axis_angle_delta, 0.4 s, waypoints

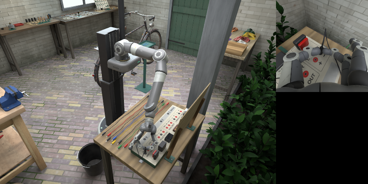R 635 -554 70, 32 -79 -52, -90 -43 9, 5, tips 0 -17 158, 30 95 177, 0 11 161, -30 95 176. Base. Camera 973 -1177 1039, -43 68 -59, 84 54 1

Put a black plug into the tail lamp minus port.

position: 0.0 0.0 -0.5; gripper: 0.0; thumb: 0.0 1.1 -0.7; index: 0.0 0.0 0.0; middle: 0.0 -1.7 -1.0; ring: 0.0 0.0 0.0
base: 0.0 0.0 0.0
